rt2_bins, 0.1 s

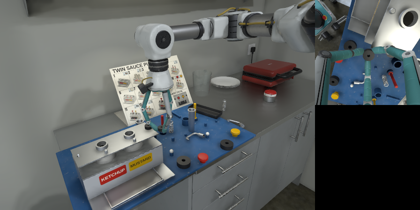R 377 -384 157, 0 1 -100, 40 -91 -1, 20, tips 0 -15 198, 16 9 199, -14 9 199. Base. Camera 381 203 525, 1 -90 -43, -100 2 -6

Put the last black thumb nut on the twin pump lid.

0 147 135 132 128 128 147 247 128 128 128 128 128 128 128 128 128 128 128 128
